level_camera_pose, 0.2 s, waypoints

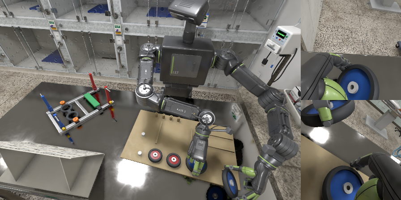R 223 694 318, 0 100 0, -33 0 -94, 96, tips 15 -12 123, 23 104 125, 6 106 125, -10 40 66, -21 39 60. L 318 631 206, -69 70 18, -5 -29 95, 94, tips 16 8 124, 23 -100 125, 6 -100 126, -10 -43 55, -22 -42 51. Base. Camera 725, 1 69 73, 100 -1 0
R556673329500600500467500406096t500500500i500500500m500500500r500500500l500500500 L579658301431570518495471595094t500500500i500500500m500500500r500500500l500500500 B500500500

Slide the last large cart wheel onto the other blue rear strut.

R556675329500600500467500406096i500502499 L579658301431570518495471595078t500475502i499514502m500510500l501500500
